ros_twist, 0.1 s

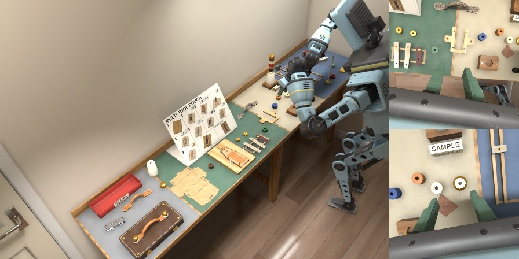R 483 6 910, 34 -3 -94, -12 -99 -1, 58. L 448 350 1073, 34 -11 -93, -33 -95 0, 33. Base. Camera -64 1762 2213, 46 -56 -68, -83 -55 -11

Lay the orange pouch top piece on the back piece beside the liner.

right_twist: {linear: {x: -0.030, y: 0.045, z: -0.055}, angular: {x: -0.01, y: 0.01, z: 0.97}}
right_gripper: {position: 0.058}
left_twist: {linear: {x: 0.000, y: 0.000, z: 0.000}, angular: {x: 0.00, y: 0.00, z: 0.00}}
left_gripper: {position: 0.033}
cmd_vel: {linear: {x: 0.000, y: 0.000}, angular: {z: 0.00}}
